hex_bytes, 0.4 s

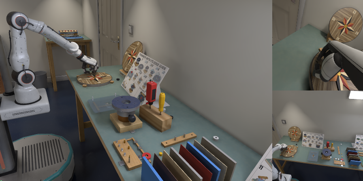R -375 594 1647, -2 99 17, 91 -6 41, 5, tips 24 48 155, 25 85 157, 9 62 94, -15 59 84, -31 57 77. Base. Camera 1434, 2 41 91, 100 -4 0

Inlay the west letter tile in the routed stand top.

7F88037FC800800800FA97F27DE80A7F281E807800800800800800800800800800800800800
